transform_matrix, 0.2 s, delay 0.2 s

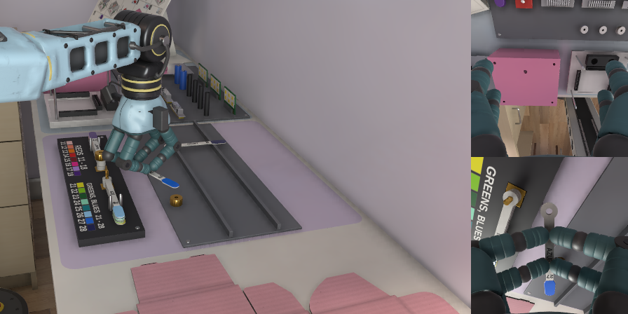R 419 -308 821, 1 0 -100, 89 45 1, 0, tips 19 -8 109, 19 8 109, -19 8 109, -19 -8 109. L 498 246 1023, 0 0 -100, 0 -100 0, 112, tips 19 66 131, 19 -66 131, -19 -66 131, -19 66 131. Base. Camera 243 -1046 1216, 38 82 -43, 92 -38 8
right matrix: -0.450 0.893 0.010 0.419 0.893 0.450 -0.002 -0.308 -0.007 0.008 -1.000 0.821; gripper: 0.000; thumb: 0.019 -0.008 0.109; index: 0.019 0.008 0.109; middle: -0.019 0.008 0.109; ring: -0.019 -0.008 0.109
left matrix: 1.000 0.001 -0.003 0.498 0.001 -1.000 -0.001 0.246 -0.003 0.001 -1.000 1.023; gripper: 0.112; thumb: 0.019 0.066 0.131; index: 0.019 -0.066 0.131; middle: -0.019 -0.066 0.131; ring: -0.019 0.066 0.131
base: 0.000 0.000 0.000

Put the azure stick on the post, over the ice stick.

right matrix: 0.010 1.000 -0.001 0.366 1.000 -0.010 -0.005 -0.324 -0.005 -0.001 -1.000 0.818; thumb: 0.019 -0.005 0.107; index: 0.019 0.003 0.106; middle: -0.019 0.003 0.106; ring: -0.019 -0.003 0.106
left matrix: 1.000 0.000 -0.002 0.498 0.000 -1.000 -0.001 0.246 -0.002 0.001 -1.000 1.023
